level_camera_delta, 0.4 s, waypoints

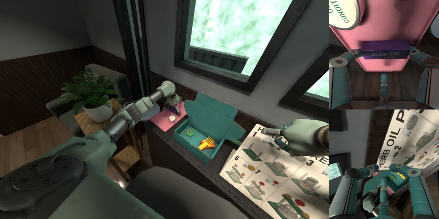R 379 317 217, 21 77 61, -69 55 -46, 30, tips 0 -23 147, 20 11 146, -20 11 146. L 92 567 646, 31 91 29, -93 22 30, 94, tips 0 64 147, 48 -31 147, -39 -22 147. Base. Head 27 42. Camera 608, 0 68 74, 100 0 0

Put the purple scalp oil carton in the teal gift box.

R500500500500500500501t500500500i500501500m500500500 L500493499500500500490t500497501i498505500m494497500 B500500500
